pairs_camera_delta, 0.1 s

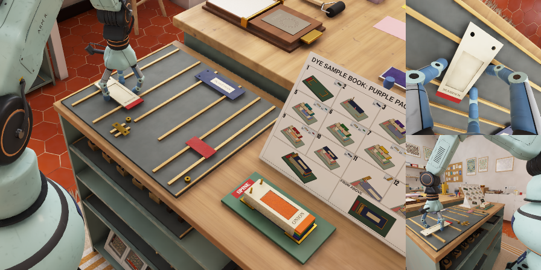R -235 -142 1364, -3 71 70, 69 -49 53, 70, tips 0 -61 147, 29 17 147, -29 17 147. Base. Camera 880, 3 -72 -70

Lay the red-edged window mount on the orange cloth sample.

position x=+0 y=+0 z=+0 grip=-2 thumb thumb_x=+0 thumb_y=+5 thumb_z=+0 index index_x=+0 index_y=+0 index_z=+0 middle middle_x=+0 middle_y=+0 middle_z=+0 | base forward=+0 left=+0 turn_left=+0.0
